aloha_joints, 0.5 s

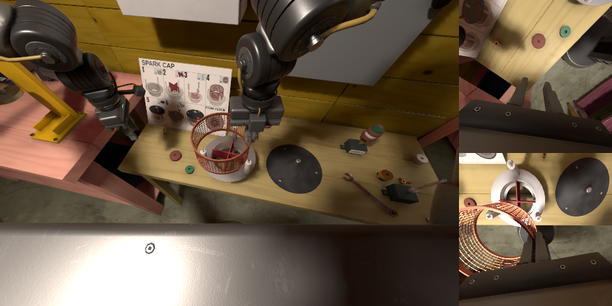R joints 125 9 -101 125 -65 25 26, 376 -56 282, 0 0 -100, 3 -100 0, 3. L joints 123 46 -124 121 -71 14 -93, 452 328 212, 0 0 -100, -96 -27 0, 32. Torso joints 697. Base. Camera 119 0 618, 52 0 -85, 0 -100 0
[2.147, 0.802, -2.163, 2.118, -1.232, 0.252, -1.624, 0.29, 2.183, 0.158, -1.761, 2.177, -1.141, 0.440, 0.461, 0.03, 0.697, 0.000, 0.000, 0.000]

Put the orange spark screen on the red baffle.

[2.148, 0.806, -2.164, 2.121, -1.232, 0.250, -1.625, 0.29, 2.183, 0.159, -1.759, 2.179, -1.139, 0.440, 0.463, 0.00, 0.697, 0.000, 0.000, -0.101]
